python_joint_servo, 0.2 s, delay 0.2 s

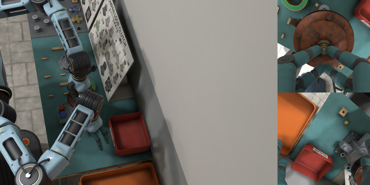R joints 114 82 -101 126 -80 99 104, 368 -315 237, 0 0 -100, -51 86 0, 112, tips 19 -74 126, 19 74 126, -19 74 126, -19 -74 126. L joints 110 -7 -102 82 -68 79 21, 385 -120 204, 0 0 -100, 45 -89 0, 7, tips 18 12 129, 19 -12 130, -19 -4 130, -19 6 130. Torso joints 697. Base. Camera 135 -960 1553, 30 48 -82, 93 -35 13
right.servo_j([1.990, 1.430, -1.756, 2.201, -1.391, 1.722, 1.818])
right.gripper.move(0.112)
right.move_thumb(0.019, -0.074, 0.126)
right.move_index(0.019, 0.074, 0.126)
right.move_middle(-0.019, 0.074, 0.126)
right.move_ring(-0.019, -0.074, 0.126)
left.servo_j([1.919, -0.115, -1.785, 1.424, -1.184, 1.384, 0.363])
left.gripper.move(0.007)
left.move_thumb(0.018, 0.012, 0.129)
left.move_index(0.019, -0.012, 0.130)
left.move_middle(-0.019, -0.004, 0.130)
left.move_ring(-0.019, 0.006, 0.130)
torso.move(0.697)
base.move(0.000, 0.000, 0.000)

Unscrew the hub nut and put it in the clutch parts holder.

right.servo_j([1.990, 1.429, -1.756, 2.199, -1.391, 1.722, 1.818])
right.move_thumb(0.019, -0.075, 0.126)
left.servo_j([1.978, -0.185, -1.870, 1.310, -1.075, 1.343, 1.298])
left.gripper.move(0.000)
left.move_thumb(0.018, -0.001, 0.124)
left.move_index(0.019, 0.011, 0.118)
left.move_middle(-0.019, 0.018, 0.116)
left.move_ring(-0.019, -0.016, 0.117)
